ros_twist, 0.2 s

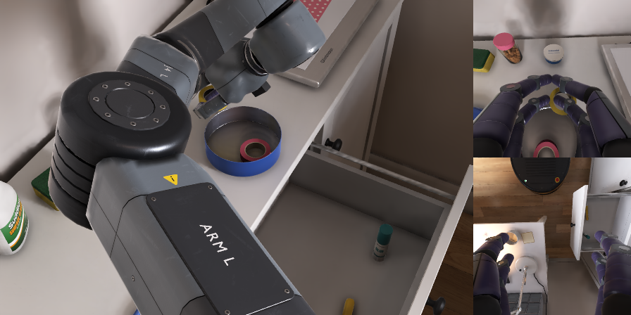R 524 104 1112, 0 0 -100, 0 100 0, 151, tips 22 -87 176, 22 87 176, -22 87 176, -22 -87 176. L 642 748 887, 7 66 -74, 100 -9 1, 0, tips 22 7 176, 22 -9 176, -22 -12 177, -22 12 177. Camera -13 287 1629, 56 34 -75, 49 -87 -2

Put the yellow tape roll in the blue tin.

right_twist: {linear: {x: 0.000, y: 0.000, z: 0.000}, angular: {x: 0.00, y: 0.00, z: 0.00}}
right_gripper: {position: 0.151}
right_thumb: {thumb_x: 0.000, thumb_y: 0.000, thumb_z: 0.000}
right_index: {index_x: 0.000, index_y: 0.000, index_z: 0.000}
right_middle: {middle_x: 0.000, middle_y: 0.000, middle_z: 0.000}
right_ring: {ring_x: 0.000, ring_y: 0.000, ring_z: 0.000}
left_twist: {linear: {x: -0.010, y: -0.177, z: 0.006}, angular: {x: 0.02, y: 0.02, z: 0.23}}
left_gripper: {position: 0.000}
left_thumb: {thumb_x: 0.000, thumb_y: 0.000, thumb_z: 0.000}
left_index: {index_x: 0.000, index_y: 0.000, index_z: 0.000}
left_middle: {middle_x: 0.000, middle_y: 0.000, middle_z: 0.000}
left_ring: {ring_x: 0.000, ring_y: 0.000, ring_z: 0.000}
